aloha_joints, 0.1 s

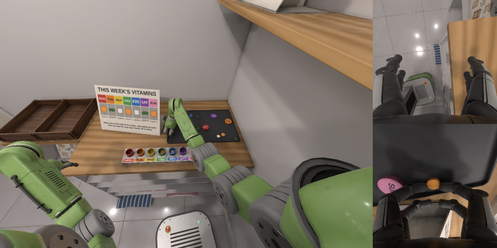R joints -15 35 15 53 155 113 3, 647 6 12, 12 25 -96, -91 41 0, 19, tips 18 -20 130, 18 15 130, -18 14 129, -18 -13 129. L joints 40 -24 80 67 117 140 -115, 383 503 113, 8 27 -96, 96 -29 0, 126, tips 18 74 147, 18 -74 147, -18 -74 147, -18 74 147. Torso joints 712. Base. Camera 110 -13 695, 64 -12 -76, -19 -98 0
[0.704, -0.417, 1.398, 1.162, 2.045, 2.438, -2.002, 1.00, 0.018, 0.074, 0.147, 0.018, -0.074, 0.147, -0.018, -0.074, 0.147, -0.018, 0.074, 0.147, -0.254, 0.606, 0.267, 0.929, 2.709, 1.977, 0.055, 0.15, 0.018, -0.020, 0.130, 0.018, 0.015, 0.130, -0.018, 0.014, 0.129, -0.018, -0.013, 0.129, 0.712, 0.000, 0.000, 0.000]

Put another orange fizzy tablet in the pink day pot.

[0.704, -0.417, 1.398, 1.162, 2.045, 2.438, -2.002, 1.00, 0.018, 0.074, 0.147, 0.018, -0.074, 0.147, -0.018, -0.074, 0.147, -0.018, 0.074, 0.147, -0.255, 0.602, 0.284, 0.937, 2.693, 2.008, 0.044, 0.03, 0.018, -0.015, 0.129, 0.018, 0.010, 0.129, -0.018, 0.010, 0.128, -0.018, -0.009, 0.128, 0.712, 0.000, 0.000, 0.000]
